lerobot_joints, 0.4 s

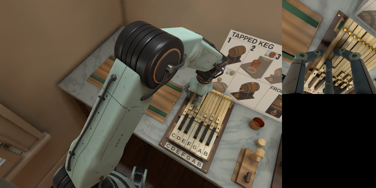R joints 39 30 94 12 48 65, 405 -323 59, 4 2 -100, -36 -93 -3, 29, tips 0 -23 146, 20 11 146, -19 11 146. Torso joints 208. Base. Camera -52 -169 743, 54 12 -84, 17 -98 -2
{"j1.pos": 38.5, "j2.pos": 29.7, "j3.pos": 93.9, "j4.pos": 11.8, "j5.pos": 47.8, "j6.pos": 65.3, "grip.pos": 20, "thumb_x.pos": 0.0, "thumb_y.pos": -23.5, "thumb_z.pos": 146.4, "index_x.pos": 19.5, "index_y.pos": 11.4, "index_z.pos": 146.1, "middle_x.pos": -18.7, "middle_y.pos": 10.8, "middle_z.pos": 145.8, "t1.pos": 207.5, "forward.pos": 0.0, "left.pos": 0.0, "turn_left.pos": 0.0}

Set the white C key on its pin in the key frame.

{"j1.pos": 39.6, "j2.pos": 25.4, "j3.pos": 91.1, "j4.pos": 10.7, "j5.pos": 55.1, "j6.pos": 66.0, "grip.pos": 23, "thumb_x.pos": 0.0, "thumb_y.pos": -29.1, "thumb_z.pos": 146.3, "index_x.pos": 24.6, "index_y.pos": 13.8, "index_z.pos": 146.2, "middle_x.pos": -24.3, "middle_y.pos": 14.2, "middle_z.pos": 146.1, "t1.pos": 207.5, "forward.pos": -0.2, "left.pos": 0.0, "turn_left.pos": 0.0}
